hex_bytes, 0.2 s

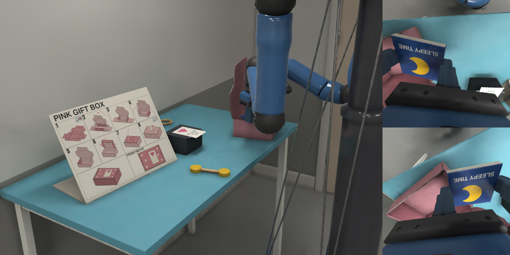R 301 578 1699, -14 99 8, -72 -5 -69, 0. L 219 580 1622, -7 99 15, -73 5 -68, 0. Base. Camera 697, -1 35 94, 100 2 0

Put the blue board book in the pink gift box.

70570D81B7CC80D6BCFFF78F70A8247D47F86AAFEA800800800
